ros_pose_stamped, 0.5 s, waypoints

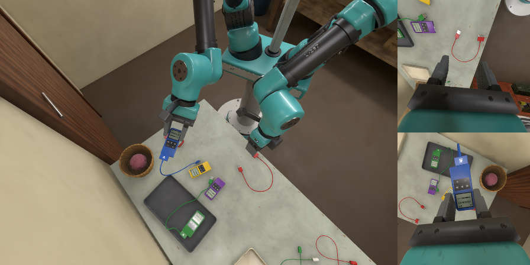R 735 -122 282, 61 0 -79, 20 -97 15, 39. L 611 119 191, 11 -3 -99, -90 42 -11, 58. Camera 913 72 805, -37 -23 -90, -48 88 -3
right_pose: {position: {x: 0.7350, y: -0.1223, z: 0.2818}, orientation: {x: 0.939, y: 0.121, z: 0.320, w: 0.040}}
right_gripper: {position: 0.0387}
left_pose: {position: {x: 0.6113, y: 0.1187, z: 0.1912}, orientation: {x: -0.535, y: 0.843, z: -0.042, w: 0.039}}
left_gripper: {position: 0.0577}

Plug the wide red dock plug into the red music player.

right_pose: {position: {x: 0.8194, y: -0.1034, z: 0.1710}, orientation: {x: 0.948, y: -0.018, z: 0.314, w: 0.040}}
right_gripper: {position: 0.0286}
left_pose: {position: {x: 0.5806, y: 0.1532, z: 0.0642}, orientation: {x: -0.658, y: 0.753, z: -0.007, w: 0.007}}
